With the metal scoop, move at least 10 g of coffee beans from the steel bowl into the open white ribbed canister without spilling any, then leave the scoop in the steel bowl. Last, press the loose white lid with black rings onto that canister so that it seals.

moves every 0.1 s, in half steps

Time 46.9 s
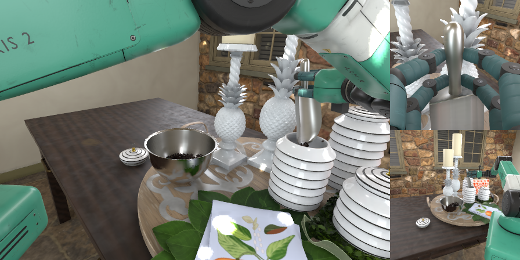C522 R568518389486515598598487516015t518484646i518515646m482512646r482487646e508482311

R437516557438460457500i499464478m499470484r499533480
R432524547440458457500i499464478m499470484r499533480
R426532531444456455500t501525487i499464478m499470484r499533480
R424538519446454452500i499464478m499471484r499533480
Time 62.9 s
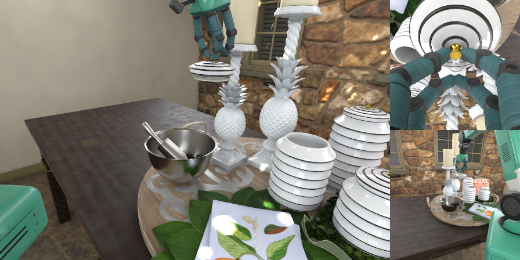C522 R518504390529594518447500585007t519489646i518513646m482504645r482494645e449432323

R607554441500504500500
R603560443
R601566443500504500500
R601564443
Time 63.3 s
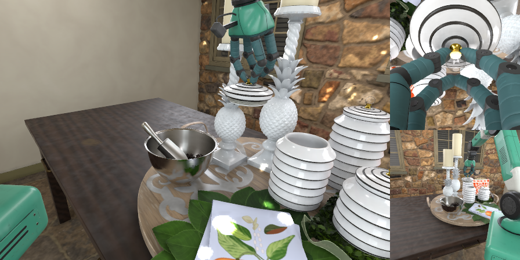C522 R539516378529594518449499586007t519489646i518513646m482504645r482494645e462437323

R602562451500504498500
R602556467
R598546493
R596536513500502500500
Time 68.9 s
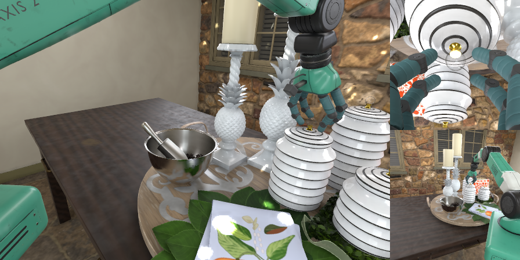C522 R578541381532593518451500587039t518473646i518528646m482528646r482473647e493470332

R488458492
R478444488
R468434480
R460436476
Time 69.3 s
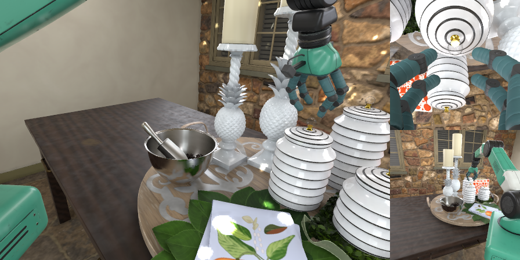C522 R573530378532593518451500587039t518472646i518528646m482528646r482472647e489462330

R462446478
R470460484
R486480492
R496492498
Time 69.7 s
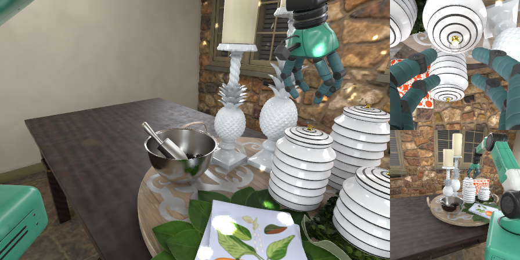C522 R568523375532593518451500587039t518472646i518528646m482528646r482472647e483454327

hold
hold
hold
hold
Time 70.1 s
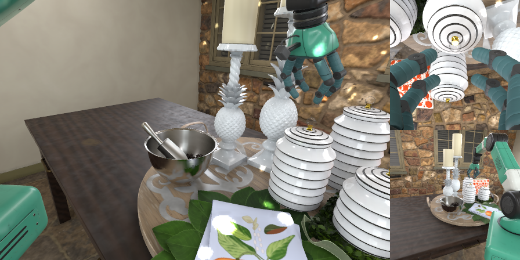C522 R568523375532593518451500587039t518472646i518528646m482528646r482472647e483454327

hold
hold
hold
hold
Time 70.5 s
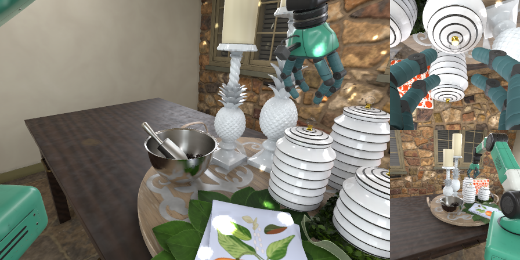C522 R568523375532593518451500587039t518472646i518528646m482528646r482472647e483454327

done
